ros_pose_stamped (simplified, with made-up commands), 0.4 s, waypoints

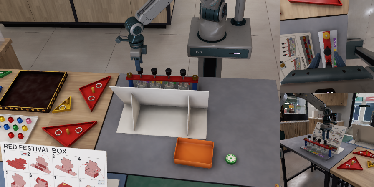R 460 -340 181, 0 0 -100, -100 -2 0, 46. Base. Camera 1676 6 1202, -69 -21 -69, -19 98 -10
pose: {position: {x: 0.4598, y: -0.3404, z: 0.1809}, orientation: {x: 0.715, y: -0.700, z: -0.003, w: 0.000}}
gripper: {position: 0.0463}
base: {forward: 0.0000, left: 0.0000, turn_left: 0.000}

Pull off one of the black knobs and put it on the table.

pose: {position: {x: 0.4581, y: -0.3407, z: 0.1457}, orientation: {x: 0.715, y: -0.699, z: -0.003, w: 0.000}}
